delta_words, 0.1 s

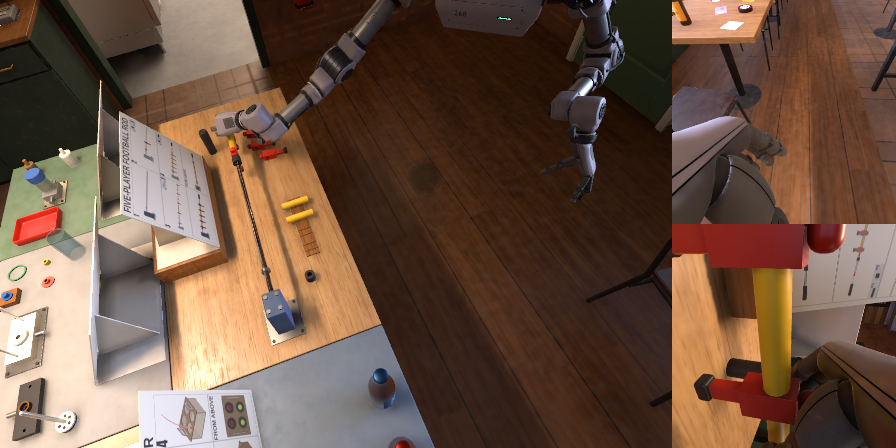R -503 910 1085, -32 58 75, -94 -7 -35, 37, tips 15 21 124, 23 72 125, 5 72 125, -12 42 60, -27 39 54. L 571 958 750, -50 86 -8, -65 -31 70, 96, tips 15 12 123, 26 -105 124, 5 -106 125, -16 -106 122, -40 -102 103. Base. Camera 1873, -9 82 56, 99 11 0

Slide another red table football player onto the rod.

R open 3t500499500i500501500m500501500r500499504l500499503 Lt500500500i500500500m500500500 B500500500
